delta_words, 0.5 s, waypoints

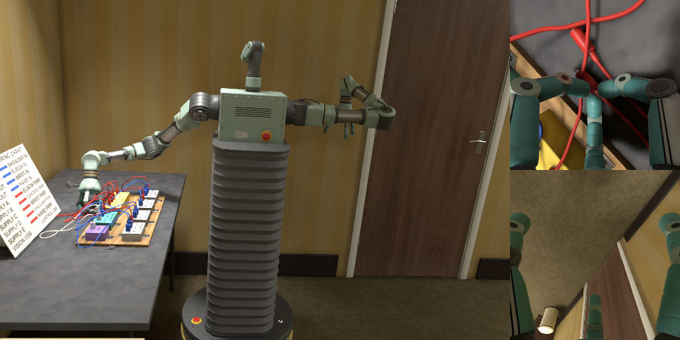R 456 353 2010, 0 100 0, -8 0 100, 142, tips 0 -82 147, 71 41 147, -71 41 147. L -672 713 1646, 8 86 -51, -93 26 28, 8, tips 0 12 132, 13 -7 131, -8 -5 133. Base. Camera 719, 2 27 96, 100 -7 0

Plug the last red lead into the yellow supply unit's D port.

R left 1 L left 3 down 1 away 15 tipaway 0 close 8t500498499i496503498m505504496 B500500500
